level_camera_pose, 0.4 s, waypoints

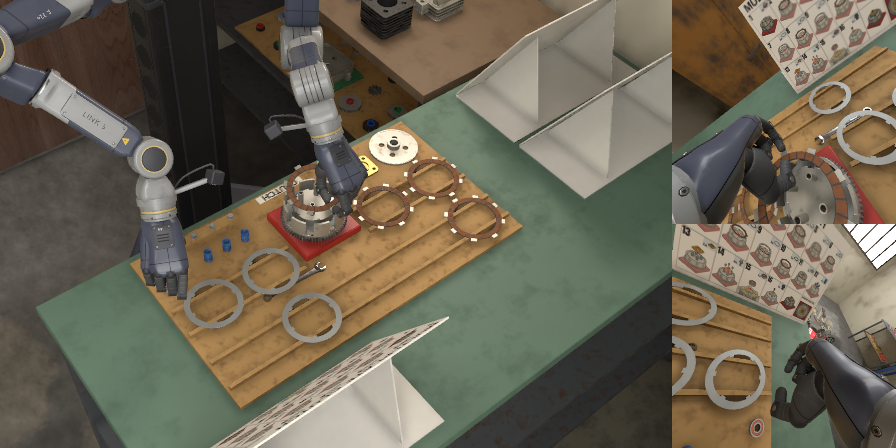R -232 1211 878, 0 100 0, 22 0 -98, 13, tips 17 27 107, 17 67 108, 6 43 75, -10 40 66, -22 40 59. L 34 1192 1050, -7 100 -2, -61 -3 80, 5, tips 18 -33 106, 19 -61 109, 6 -45 62, -10 -43 56, -22 -42 51. Base. Camera 1303, 3 76 65, 100 -3 0
R442803470500600500522500402013t500500500i500500500m500500500r500500500l500500500 L508798512493600498439497580005t500500500i500500500m500500500r500500500l500500500 B500500500

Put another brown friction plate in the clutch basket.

Rt500499500 L508807513490599500440494580000t500496497i501506497
